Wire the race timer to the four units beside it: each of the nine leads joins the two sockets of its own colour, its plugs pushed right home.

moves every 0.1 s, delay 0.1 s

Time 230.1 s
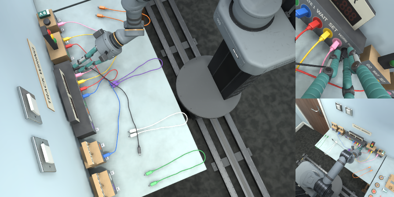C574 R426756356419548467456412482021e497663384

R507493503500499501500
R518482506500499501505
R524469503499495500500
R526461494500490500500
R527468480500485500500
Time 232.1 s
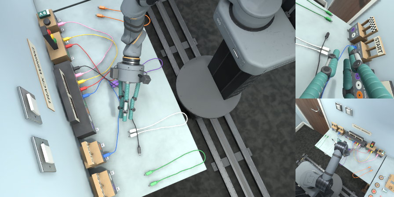C574 R482741294495547412498412453026e497649367

R522531469500486500500
R517534478500489500500
R509526488500494500500
R503511496500498500500
hold
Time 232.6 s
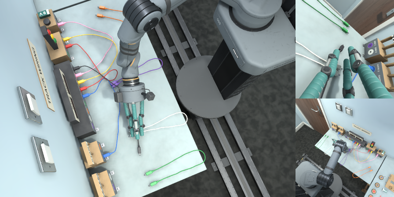C574 R490755284511547412506412453026e495663358

hold
R500503492500500500500
R501507482
R503511477500499500500
R503512478500498500500
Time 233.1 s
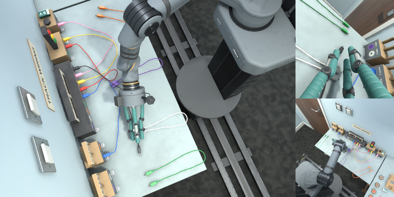C574 R490757278512547413506412453026e496666354

R502513483
R500514489
R500511495500500501500
R500507498500500501474
R501504499500500500500
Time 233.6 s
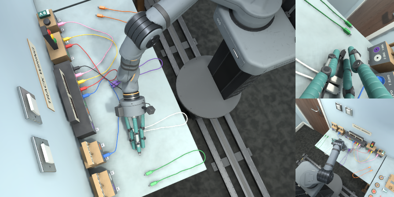C574 R491763273513547413507412454025e496672349

R500504500
hold
hold
hold
hold
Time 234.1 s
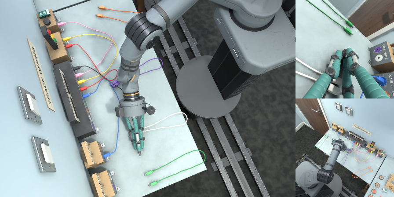C574 R491764273513547413507412454014e496673349

R499501500
hold
hold
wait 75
R502487501500501500500
R503471502500503500500
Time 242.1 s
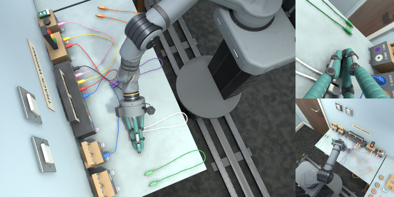C574 R491763273513547413506412454014e496671349

R505456504500507500500
R504449508500512500500
R499450516500516500500
R492455524500517500500e529456523
R485463531499518499500
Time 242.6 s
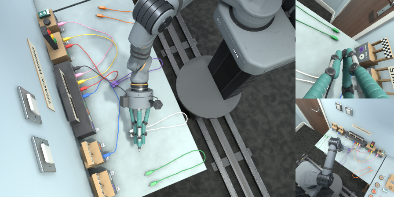C574 R491739278494548412497412452014e508644355

R481470535499518499500
R480477535499518500500
R479480534500519500500
R479481535500519500500
R480481535500519500500
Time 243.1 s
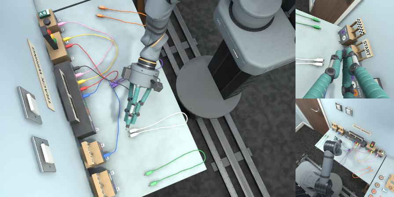C574 R481725296465547419481412457014e517631366

R480482535500519501500
R479483535500519501500
R479483535500519500500
R479482537500519500500
R478482539500519500500
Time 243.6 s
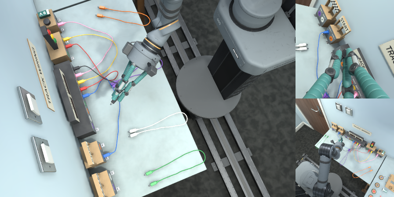C574 R470715315439547436468412466014e525621372

R477481540500519500500
R475480542500519500500
R475480543500518500500
R474480544500516501500
R474482545500512501500
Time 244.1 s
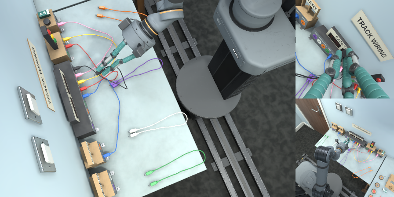C574 R457705338422547459458412478014e530613381

R475494546500507500500
R476508547
R476515548
R477516548
R478516548
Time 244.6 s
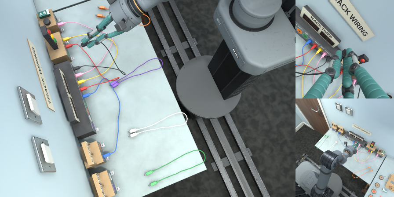C574 R444706363418547467456412482014e522616397

R478516548
R477516547
R477517548
R478518548
R478519547
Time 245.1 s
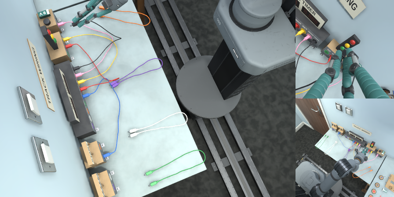C574 R432715389419547466456412482014e513626416

R478520546
R478522545
R478524544
R478527542
R478533536e491540522
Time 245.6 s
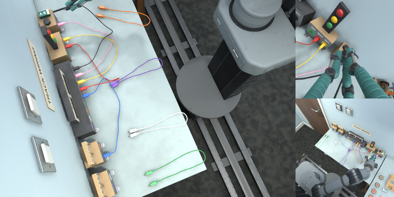C574 R420727413419547466456412482014e505641433

R478539527
R479545514501501501500
R481548502
R484543496
R488532495
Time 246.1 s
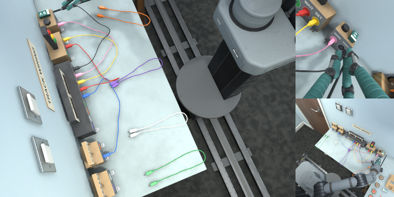C574 R410750423419547466456412482014e499667437

R494517496
hold
R500500499
hold
hold
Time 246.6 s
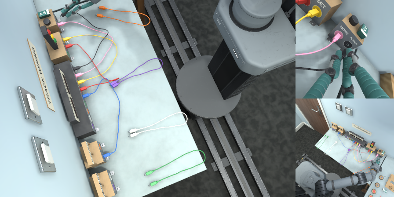C574 R408756422418547467456412482014e498671435

hold
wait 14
R494501497
R489501494
R488501493
R491500495
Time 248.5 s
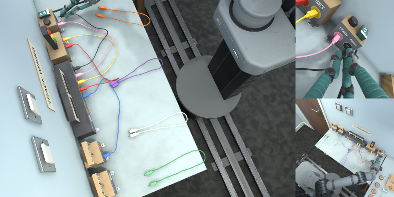C574 R405757420418547466456412482014e496673433

R492500497
R492500497
R487498493
R483497488
R482496486
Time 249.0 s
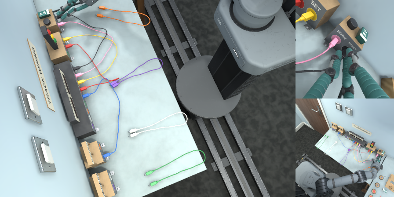C574 R402757419419548467455413482014e494673431

R484496486
R484495486
R485495487
R491497492
R496499497
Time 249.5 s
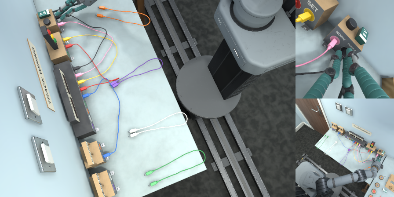C574 R401757419419550468453413482014e494673431

R498499497
hold
hold
hold
hold
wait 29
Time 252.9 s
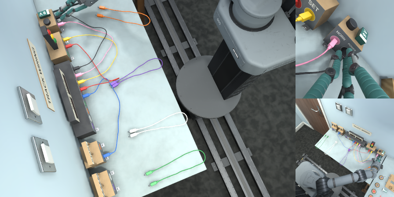C574 R401757419419548467456412482014e494674431

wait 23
R500500500500500500500
hold
hold
hold
R500500499500500500510
R500500500500500500507
hold
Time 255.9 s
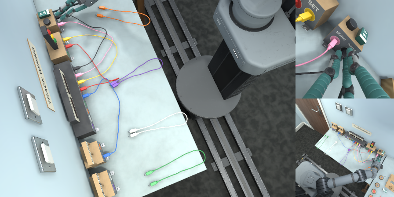C574 R401757419419548467456412482021e494674431

hold
R500500500
R506494502500499501500
R517484505499499501505
R524471504
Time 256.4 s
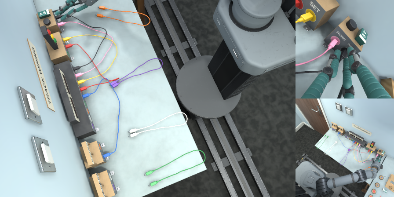C574 R404754420418547467456412482021e496670433

R526460496500501500500
R526464480
R529478464500500500500
R531491454499501500500
R532498452e505488467
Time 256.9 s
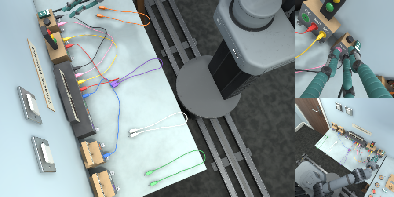C574 R419740408417547469456412483026e500649427

R532501452500501500500e507493463
R533501453500501500500e505494460
R532501453500502500500
R531500453
R532500453500501500500
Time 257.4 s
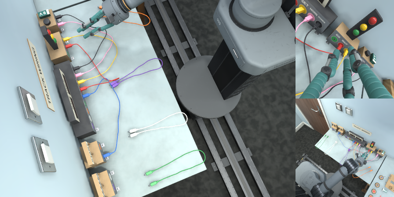C574 R436740383416547471456412485026e503646404

R533501453500502500500
R532501453500502500500
R531500453500502500500
R531500454500503500500
R532500454
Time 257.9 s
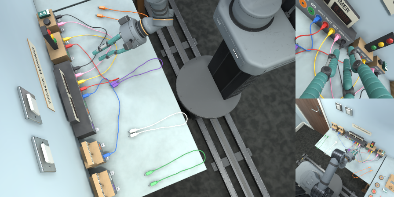C574 R454740358415547475455412486026e514645375

R532500454500502500500
R532500454500503500500
R532500453499503500500
R532501453500502500500
R532501454500502500500
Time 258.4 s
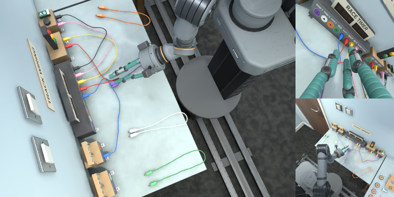C574 R471740333414547478455412488026e534646349

R532500454500503500500
R532500454
R532500454500502500500
R532501455500502500500
R532501455500502499500
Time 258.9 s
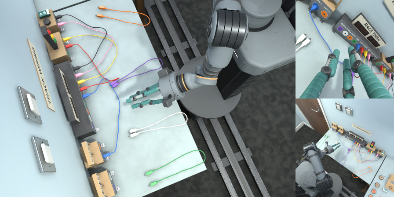C574 R488740308413546482455411490026e553647333

R531509456
R528521460500501500500e519519453
R522530468500501500500e517528451
R517536473500501500500e515533468
R512528485
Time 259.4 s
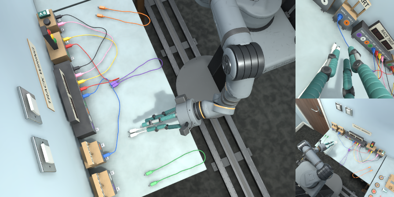C574 R501752289413547485454412491026e563659315

R505511496
hold
hold
hold
hold
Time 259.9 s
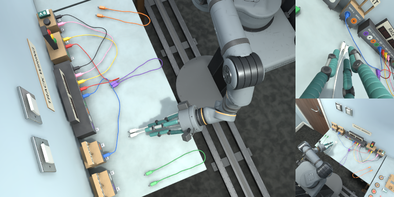C574 R502755288413547484454412491026e564662314

R499506497500501500500
R497512493500502500500
R497514492500503500500
R499513495500503500500
R500511498
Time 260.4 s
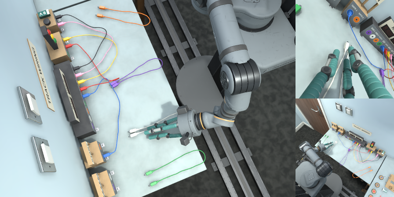C574 R501760285412547488454412493026e563668311

R501508500500501500500
R504504500
R509501499
R514501498
R518500497
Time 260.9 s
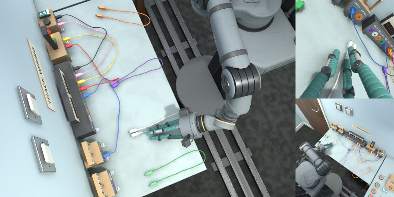C574 R505762285412546489454411494026e566671310

R520500496
R520500495
R519501494
R518501494
R516501495
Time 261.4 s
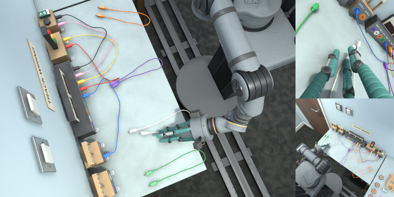C574 R515762282412546488454411493026e574671308

R513499496500501499500
R507491499500503499500
R501483503500507500500
R497482509500512500500
R496486513500515500500
